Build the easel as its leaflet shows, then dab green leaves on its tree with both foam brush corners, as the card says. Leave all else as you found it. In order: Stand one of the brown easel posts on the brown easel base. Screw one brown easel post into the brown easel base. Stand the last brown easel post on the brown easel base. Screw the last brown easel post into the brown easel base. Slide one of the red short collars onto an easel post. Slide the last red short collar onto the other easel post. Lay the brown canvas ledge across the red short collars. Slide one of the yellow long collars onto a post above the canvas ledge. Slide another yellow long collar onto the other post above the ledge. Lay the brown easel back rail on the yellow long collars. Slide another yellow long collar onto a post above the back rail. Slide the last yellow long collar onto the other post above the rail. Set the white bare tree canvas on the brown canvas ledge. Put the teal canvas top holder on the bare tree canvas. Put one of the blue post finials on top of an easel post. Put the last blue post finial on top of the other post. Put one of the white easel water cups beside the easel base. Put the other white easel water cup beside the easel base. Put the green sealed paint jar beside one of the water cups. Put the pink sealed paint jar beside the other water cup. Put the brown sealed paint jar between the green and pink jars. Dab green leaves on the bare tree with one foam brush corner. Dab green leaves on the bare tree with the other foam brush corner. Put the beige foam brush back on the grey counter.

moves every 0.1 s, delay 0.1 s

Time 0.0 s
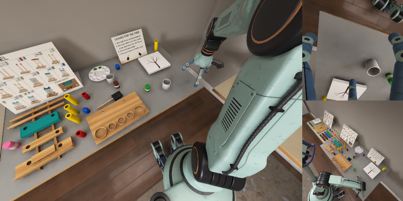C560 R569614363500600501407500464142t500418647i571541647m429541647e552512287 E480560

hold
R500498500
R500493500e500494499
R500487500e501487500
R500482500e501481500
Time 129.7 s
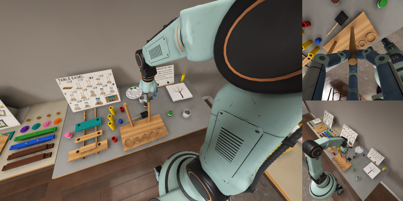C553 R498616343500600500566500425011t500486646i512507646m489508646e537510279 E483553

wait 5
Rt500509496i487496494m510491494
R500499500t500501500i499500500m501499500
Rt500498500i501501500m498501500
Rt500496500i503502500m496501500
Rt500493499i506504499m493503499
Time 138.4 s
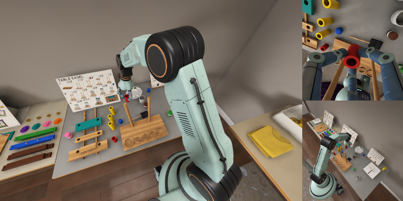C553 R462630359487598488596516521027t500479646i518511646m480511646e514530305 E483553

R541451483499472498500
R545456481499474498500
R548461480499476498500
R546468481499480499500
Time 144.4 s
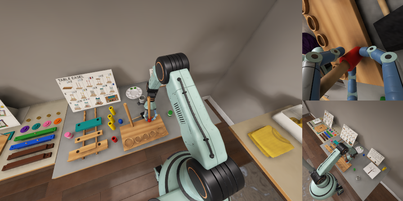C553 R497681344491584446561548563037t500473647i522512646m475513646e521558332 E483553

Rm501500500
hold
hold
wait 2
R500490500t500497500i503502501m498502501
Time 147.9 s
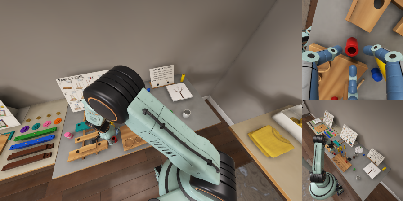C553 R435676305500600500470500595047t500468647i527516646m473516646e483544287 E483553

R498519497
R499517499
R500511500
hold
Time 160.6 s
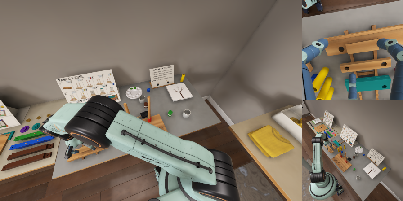C553 R399667288504600494405505531104t500440647i552530646m448530647e469559276 E483553

R494518494503491503500
R499509498502496501500
hold
hold
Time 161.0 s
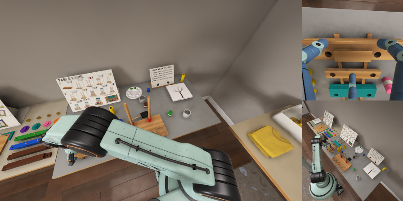C553 R395675284500600500401500516104t500440647i552530646m448530647e466564273 E483553

R500500500
R500501500
R500506497
R500512494499500501500
R500517496
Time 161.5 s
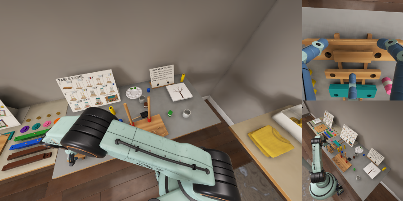C553 R396677283500600500401500517104t500440647i552530646m448530647e466564272 E483553

R501520499
R500519500
R500515500
R500508500
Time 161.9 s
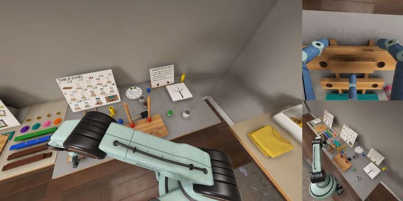C553 R396685282500600499401500516104t500440647i552530646m448530647e464569272 E483553

hold
hold
Rt500507500i494497500m505498500
Rt500513500i489494500m510494500
Ri489494500m510494500
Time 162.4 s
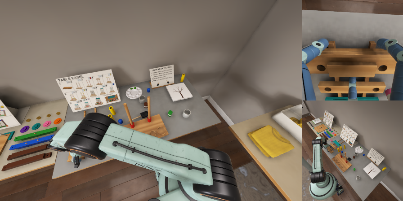C553 R396687282500600499401500516102t500441647i551530646m449529647e463571272 E483553

Ri489494500m500500499
Rt500503500i496497500m496502500
Rt500503500i501501500
Rt500504500
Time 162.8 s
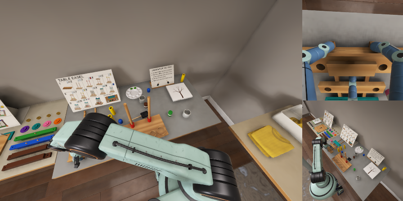C553 R396687282500600499401500516082t500452647i540523647m453527646e463571272 E483553

Rt500505500
Rt500503500i494497500m505497500
Rt500508498i485491498m514492499
Rt500514497i479487495m521488497
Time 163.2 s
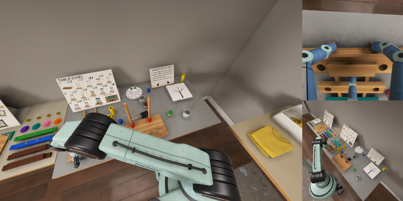C553 R396687282500600499401500517082t500456647i541524647m452527647e463571272 E483553

Rt500514496i482490495m521488496
R500499500t500516496i483495496m525485495
R500492500t500511498i489503499m520487497
R500485500t500506500i493507501m515488498
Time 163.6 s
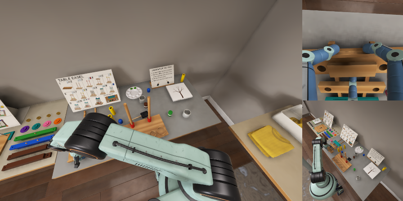C553 R396687282500600499401500517066t500463645i531512644m454527647e463571272 E483553

R500482500t500502500i496509500m511489498
R500483500t500499500i498507500m509490499
R500490500t500498500i500506500m509493499
Ri501502500m510496500
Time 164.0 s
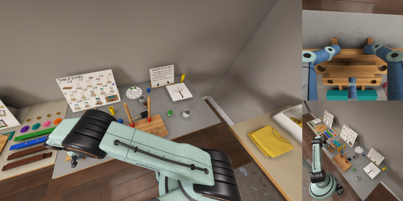C553 R396680282499600499401500516068t500463646i531516646m451526647e465566272 E483553

hold
R500499500t500502500i496500500m512495500
R501498500t500504499i493500499m512493499
R505491502
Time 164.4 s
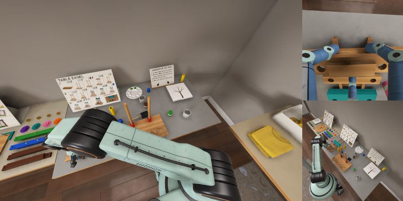C553 R396679282500600499401500516070t500462646i533516646m453527647e465566272 E483553

R511482504t500503499m511493499
R521472507t500502500i495502499m510493499
R529463510t500501500m509493499
R536457513
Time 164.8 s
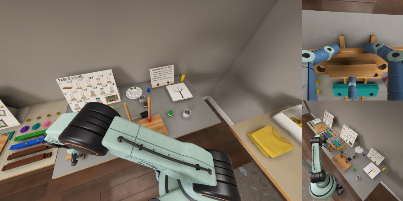C553 R401672284499600499401499516069t500462646i533516646m453526647e470557273 E483553

R541453515i496503500
R542453515
R542453515
R543453515500501499500
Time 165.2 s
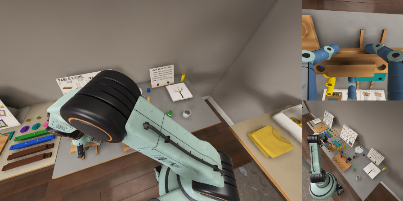C553 R418652290498600499401498516070t500462646i532517646m452525647e485536275 E483553

R543452515
R543452515
R543454515
R544454517500500499500
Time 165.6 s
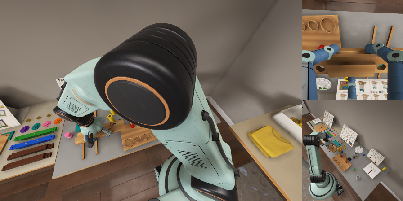C553 R436632297498600500402498517070t500462646i532517646m452525647e505520275 E483553

R544456518m509495500
R546459523
R546465528
R546473535m510494499
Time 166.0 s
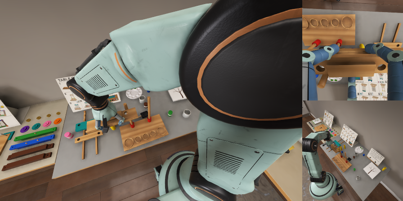C553 R453615304498600500401498517070t500462646i532517646m452526647e526510271 E483553

R545481539500500499500
R541489539
R535495535
R524501526
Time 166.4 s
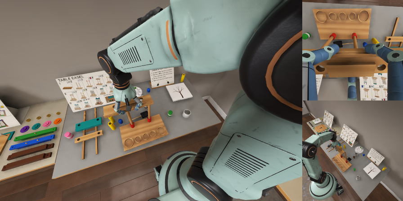C553 R475604321498600499401498517070t500462646i532517646m452525647e537508270 E483553

R515505517m509494500
R507504509
Rt500501500
Ri498500500m511496500
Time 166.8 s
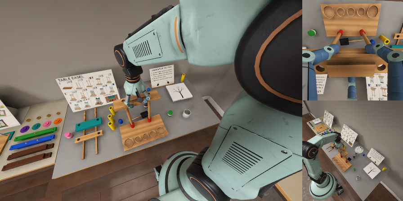C553 R483605330498600499401498517070t500462646i532517646m451525647e538508271 E483553

hold
R500500500
R501502499499500500500
R501504498i496502499m508495499
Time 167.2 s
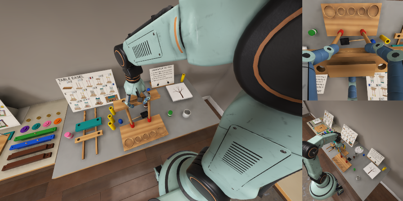C553 R483605330499600500401499517070t500461646i533516646m453526647e538508272 E483553

R501504498499499500500
R502504498498499500500
R502505499i497503500
R500505500
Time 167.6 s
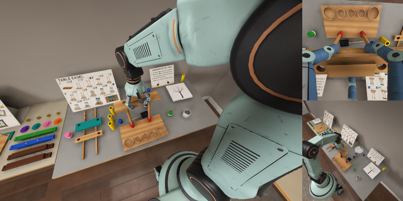C553 R484607329499600497401499516070t500461646i533516646m452526647e537508272 E483553

R500504500m508495500
R500505499
R500505499
R500505500
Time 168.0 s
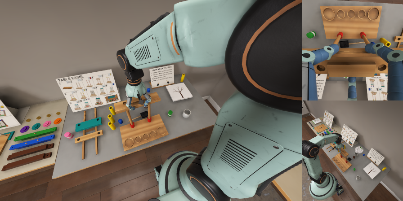C553 R484610329499600497401499516071t500461646i533517646m452526647e536509273 E483553

R500503500i496502499m509494499
hold
hold
R500509500i497502500
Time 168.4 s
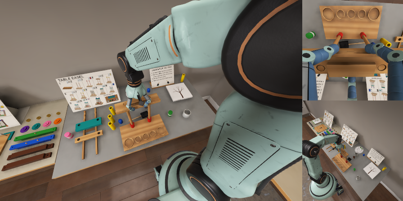C553 R484611329499600497401499516070t500461646i532517646m452526647e536509274 E483553

R500521500
R500533500i498501500m511496500
R500542500
R500547499500499501500
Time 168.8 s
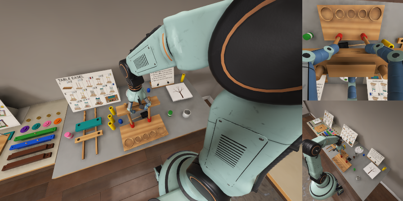C553 R484620329499600497401499516070t500461646i532517646m452526646e533510277 E483553

R500550499
R500549499i498501500m510496500
R500550499
R500550499
